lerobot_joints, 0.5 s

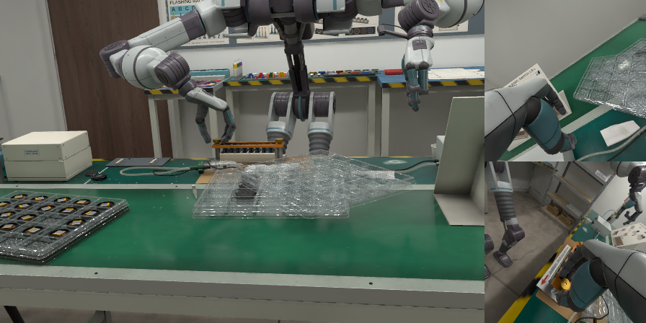R joints 82 55 -72 116 98 -65 -56, 534 -119 85, 1 1 -100, -30 95 0, 30, tips 21 33 153, 33 83 154, 9 84 154. L joints 64 95 -48 127 55 -54 57, 580 480 208, 1 0 -100, -98 -17 -1, 30, tips 22 -23 153, 22 -92 155, 9 -54 92. Torso joints 441. Base. Camera 1962 519 441, -90 -35 -27, -34 94 -6
{"right_j1.pos": 82.5, "right_j2.pos": 54.9, "right_j3.pos": -71.6, "right_j4.pos": 116.4, "right_j5.pos": 97.8, "right_j6.pos": -65.4, "right_j7.pos": -56.2, "right_grip.pos": 25, "right_thumb_x.pos": 21.4, "right_thumb_y.pos": 32.9, "right_thumb_z.pos": 153.0, "right_index_x.pos": 33.4, "right_index_y.pos": 82.9, "right_index_z.pos": 154.2, "right_middle_x.pos": 9.4, "right_middle_y.pos": 83.8, "right_middle_z.pos": 154.3, "left_j1.pos": 63.7, "left_j2.pos": 95.2, "left_j3.pos": -47.9, "left_j4.pos": 127.0, "left_j5.pos": 55.2, "left_j6.pos": -54.0, "left_j7.pos": 57.0, "left_grip.pos": 25, "left_thumb_x.pos": 21.7, "left_thumb_y.pos": -23.3, "left_thumb_z.pos": 153.2, "left_index_x.pos": 21.7, "left_index_y.pos": -92.5, "left_index_z.pos": 154.9, "left_middle_x.pos": 8.5, "left_middle_y.pos": -54.5, "left_middle_z.pos": 92.4, "t1.pos": 440.6, "forward.pos": 0.0, "left.pos": 0.0, "turn_left.pos": 0.0}

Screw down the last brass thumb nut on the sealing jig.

{"right_j1.pos": 87.6, "right_j2.pos": 45.9, "right_j3.pos": -74.9, "right_j4.pos": 108.0, "right_j5.pos": 106.0, "right_j6.pos": -87.2, "right_j7.pos": -87.2, "right_grip.pos": 15, "right_thumb_x.pos": 21.4, "right_thumb_y.pos": 37.9, "right_thumb_z.pos": 153.0, "right_index_x.pos": 33.4, "right_index_y.pos": 76.9, "right_index_z.pos": 154.2, "right_middle_x.pos": 9.4, "right_middle_y.pos": 75.5, "right_middle_z.pos": 154.3, "left_j1.pos": 63.8, "left_j2.pos": 95.4, "left_j3.pos": -47.9, "left_j4.pos": 127.1, "left_j5.pos": 55.2, "left_j6.pos": -54.0, "left_j7.pos": 57.1, "left_grip.pos": 25, "left_thumb_x.pos": 21.6, "left_thumb_y.pos": -23.4, "left_thumb_z.pos": 153.2, "left_index_x.pos": 21.6, "left_index_y.pos": -92.4, "left_index_z.pos": 154.9, "left_middle_x.pos": 8.4, "left_middle_y.pos": -54.0, "left_middle_z.pos": 91.9, "t1.pos": 440.3, "forward.pos": 0.0, "left.pos": 0.0, "turn_left.pos": 0.0}
